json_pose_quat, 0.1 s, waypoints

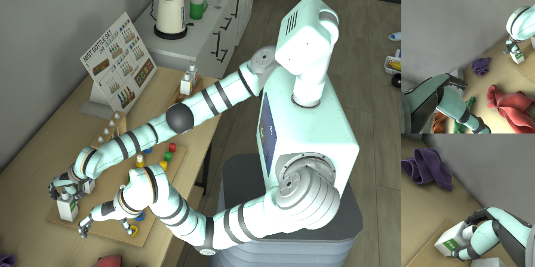R 631 -51 893, 0 0 -100, 96 -29 0, 52, tips 13 7 105, 20 72 106, 5 71 105. L 455 216 1103, 0 0 -100, -100 0 0, 81, tips 13 10 103, 18 -89 104, 3 -89 105. Base. Camera 318 801 1926, -7 -75 -66, -100 2 7
{"right": {"position": [0.631, -0.051, 0.893], "rotation": [0.000, 0.805, 0.594, -0.002], "gripper": 0.052, "thumb": [0.013, 0.007, 0.105], "index": [0.020, 0.072, 0.106], "middle": [0.005, 0.071, 0.105]}, "left": {"position": [0.455, 0.216, 1.103], "rotation": [0.001, 0.707, -0.707, -0.001], "gripper": 0.081, "thumb": [0.013, 0.010, 0.103], "index": [0.018, -0.089, 0.104], "middle": [0.003, -0.089, 0.105]}, "base": [0.000, 0.000, 0.000]}

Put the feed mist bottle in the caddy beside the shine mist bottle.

{"right": {"position": [0.631, -0.051, 0.890], "rotation": [0.001, 0.802, 0.597, 0.000], "gripper": 0.053, "thumb": [0.012, 0.006, 0.105], "index": [0.020, 0.073, 0.106]}, "left": {"rotation": [0.000, 0.707, -0.707, -0.001]}}
